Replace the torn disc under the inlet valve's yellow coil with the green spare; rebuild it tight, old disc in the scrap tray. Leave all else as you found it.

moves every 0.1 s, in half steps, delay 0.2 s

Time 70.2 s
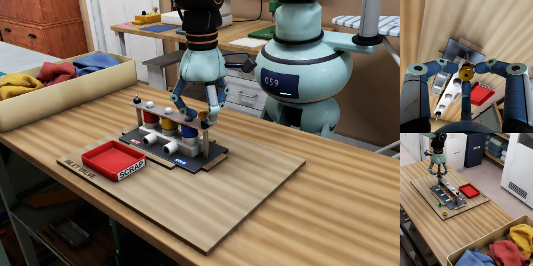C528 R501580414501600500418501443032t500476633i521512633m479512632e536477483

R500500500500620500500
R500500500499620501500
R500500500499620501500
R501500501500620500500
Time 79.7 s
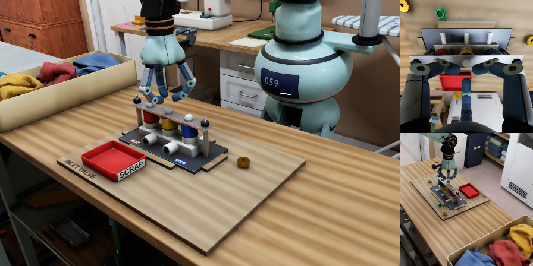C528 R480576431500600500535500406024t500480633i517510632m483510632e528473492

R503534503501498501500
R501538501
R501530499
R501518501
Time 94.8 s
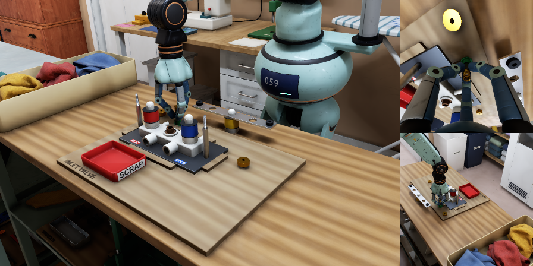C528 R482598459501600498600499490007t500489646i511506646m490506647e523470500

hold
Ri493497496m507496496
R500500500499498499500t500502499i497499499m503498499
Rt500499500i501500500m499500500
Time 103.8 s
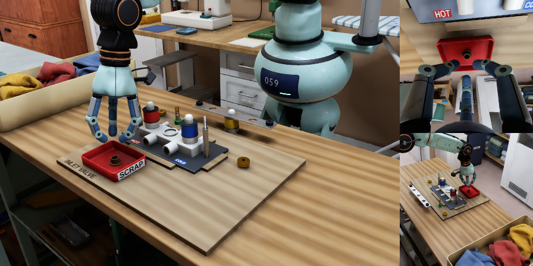C528 R453582415486598487523491403029t500477647i519511646m480511646e518491486

R558472588505548491500
R562492593505546491500
R562504593505546488500
R562514593504548487500
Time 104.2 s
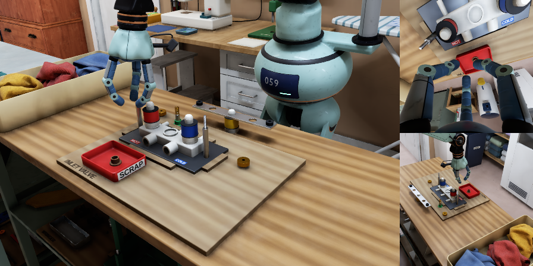C528 R464572432488599494489493401029t500477647i520511646m480511646e526471495

R560522592502548489500
R553540582502546489500
R543556566502544489500
R526560540501534493500
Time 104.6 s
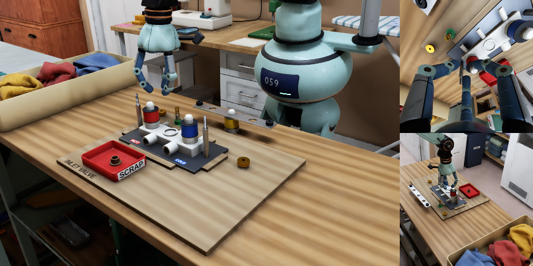C528 R477575452494600499455496411029t500477647i520511646m480511646e530462504

R511548518501520496500
R503528505
R500508500501502499500
hold
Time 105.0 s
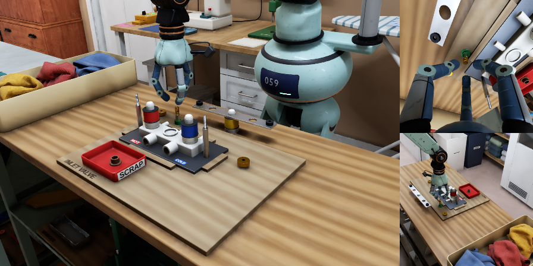C528 R482586459499600500437499422029t500477647i520511646m480511646e528463503

R500500500500500500500
R500502500
R501516501
R501532501499500499500
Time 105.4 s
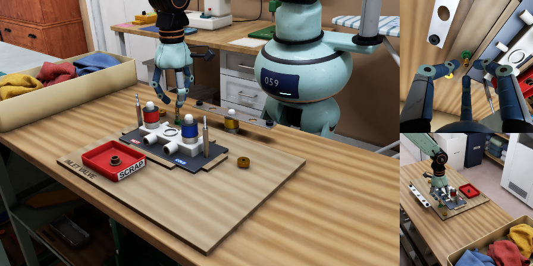C528 R482587459499600500437500423029t500477647i520511646m480511646e528464503

R500546500
R500552500
R500546500
R500532500
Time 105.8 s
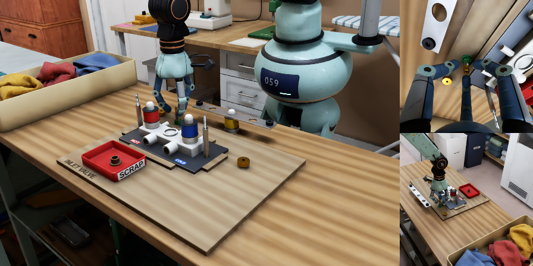C528 R482596460500600500437500423029t500477647i520511646m480511646e524469500

R500516500
hold
hold
Rt500505500i497498501m504498500
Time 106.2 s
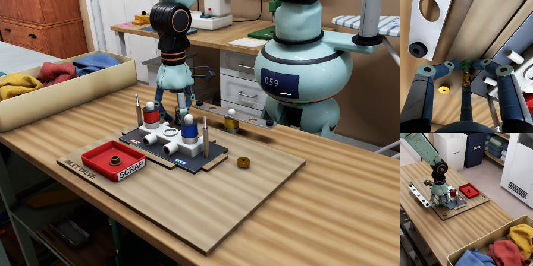C528 R482600459500600499437499423029t500477647i519511646m480511646e523471498

hold
Rt500505500m504498500
Rt500505500i496497500m504498500
Rt500505500i495497500m504498500
Rt500505500m504498500
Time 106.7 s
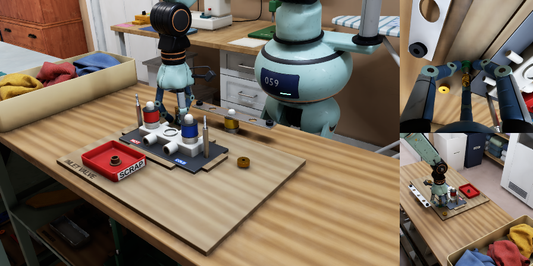C528 R482600459500600499437499423022t500482647i518511647m484510646e523471499

Rt500501500i494497499m502499500
Ri493496499m499500500
hold
Ri497498499
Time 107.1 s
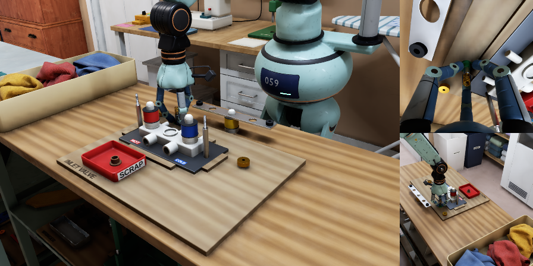C528 R483600459500600499437499423018t500485647i517510648m486509647e523471499

Rt500505498i497498498m507496497
Rt500508497i493496496m512494495
Rt500510495i490494494m515492493
Rt500507497i493496496m509495496
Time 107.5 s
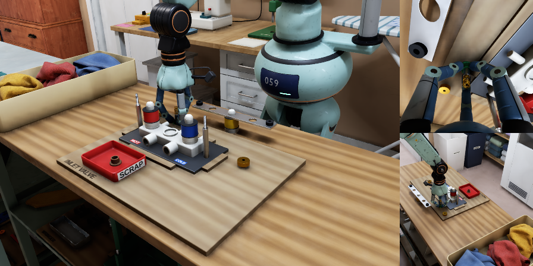C528 R482601460500600500437500423015t500486647i513508647m485508647e523471498

Rt500506497i492497496
hold
Rm508494495
R500496500
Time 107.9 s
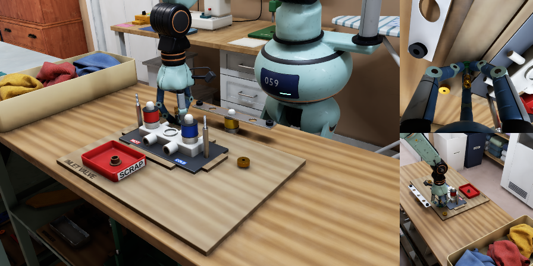C528 R482601460500600500437500423013t500487646i513507647m486509647e523471498

R500480500500496500500
R500460497500488500500
R499438486500466500500
R498424469500442500500
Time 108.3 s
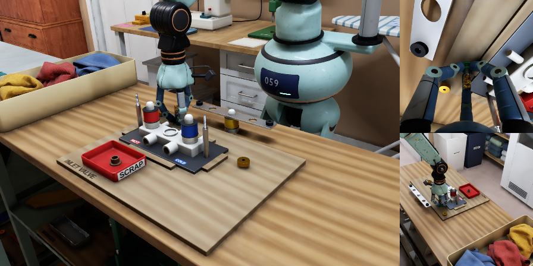C528 R482598460500600500438500421013t500487646i513507646m486508646e524469500

R494428444501428501500
R492442423503422500500t500507497i490497496m511494495
R491466408501420499500t500508496i489496495m512493494
R492488410500422500500
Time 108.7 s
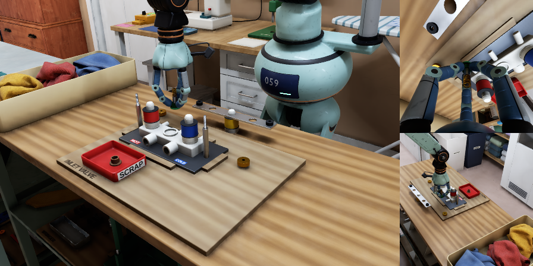C528 R482583451499600500478500402013t500487646i513507646m486508646e529466499

R495512431500438500500i489495494
R496530456499456499500
R497540479497476500500t500507497i491496495m510493495
R500538494t500505498i493497497m509495496
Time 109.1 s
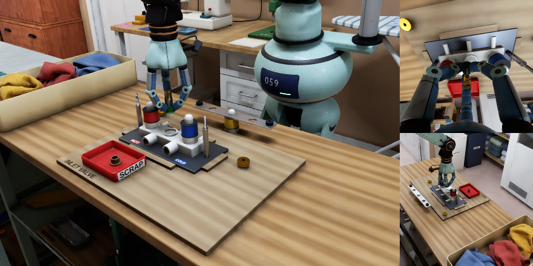C528 R481582434500600501529501404013t500487646i512508646m486508647e527475491

R501524501
Rm510494495
hold
R500500500
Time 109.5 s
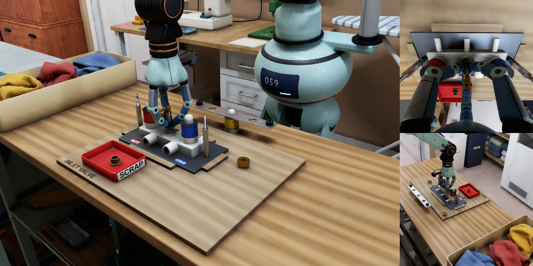C528 R480588432500600500536500407013t500487647i513508646m486508647e526477489

hold
R499506499
R499510499
R499512499
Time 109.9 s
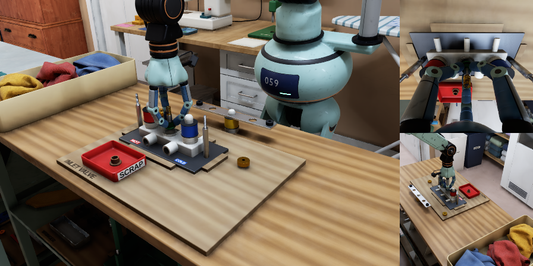C528 R480588432500600500535500406013t500487647i513508647m486508647e525478489

R500510500
R500510500
R500512500
R500512500
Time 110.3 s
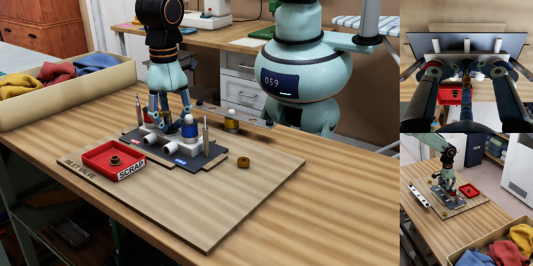C528 R480591432500600500535500406013t500487647i513508647m486508647e525479489

hold
R500500500
Rt499506497i492497496m511494494
hold
hold
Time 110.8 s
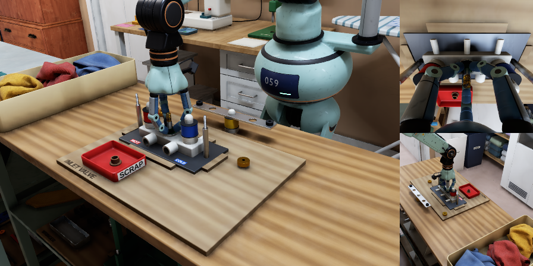C528 R480592432500600500535500406013t500487647i513508647m486508647e525480488

Rt499506497
hold
Rt499505498i493498497m509494496
R501500501501500499500t500502499i497499499m504498498
Rt500499500i501500500m499500500
R500500500501498501500t500497500i502501500m498501500
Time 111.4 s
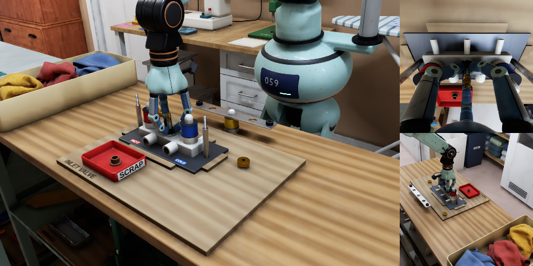C528 R480592432500600500535500406013t500487646i513508646m486508646e525480488

Rt500495500i504503500m496502500
R500500500500500500500t500493500i505503500m495503500
Ri504502500
Rt500497500i502501500
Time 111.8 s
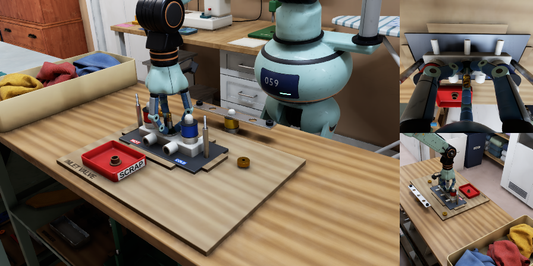C528 R480592432500600501536501407020t500483647i516509647m484510647e525480488

R499488499m499500500
R499472499m501499500
R500456500
R501446501
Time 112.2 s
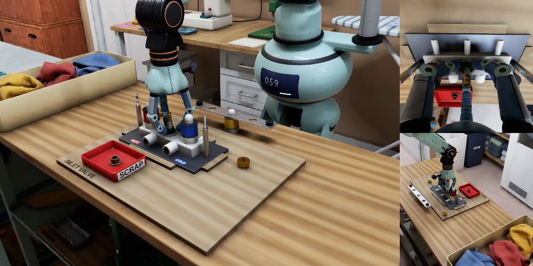C528 R480590432500600500536500407028t500479647i518511647m480511647e525479489

R500450500
R500462500
R500478500
R501492499500502500500
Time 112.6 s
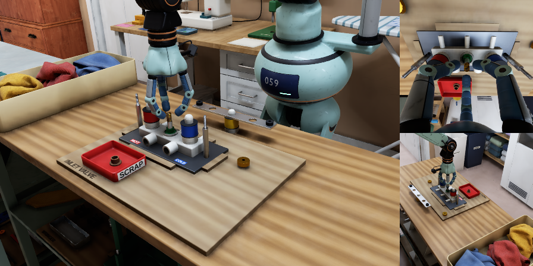C528 R480581432500600500536500407027t500479647i518511647m481511647e527475491

hold
hold
hold
Rt500494502i505503502m495503502
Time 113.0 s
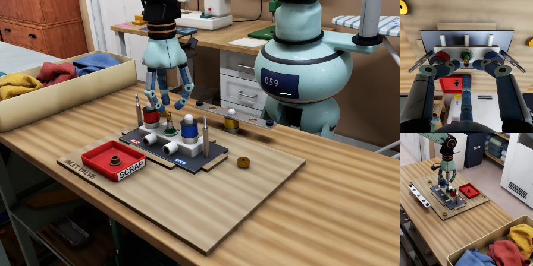C528 R480578432500600500535500406027t500479647i518511647m481511647e528473492

Rt500476505i521512505m479512505
Rt500457504i539522504m461522504
Rt500449498i545526498m455526498
Rt500463495i535520495m465520495
Rt500479495
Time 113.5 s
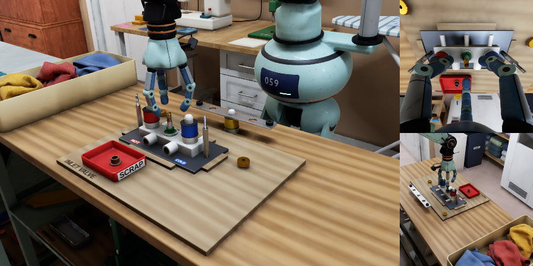C528 R480578432500600500535500406086t500448652i544525652m456525653e528473492

hold
hold
hold
hold
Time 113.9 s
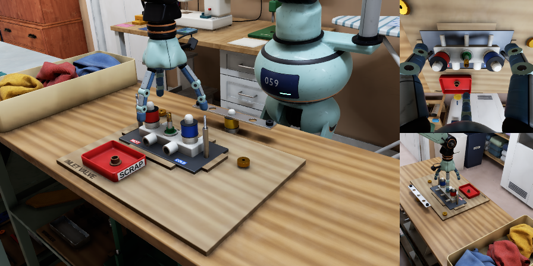C528 R480578432500600500535500406142t500418647i570541647m430540647e528473492

R501494501t500511500i491495499m509495499
R504488504t500513500i490494500m510494500
R513486509i491495499m509495499
R522488514t500507499i491495499m509495499
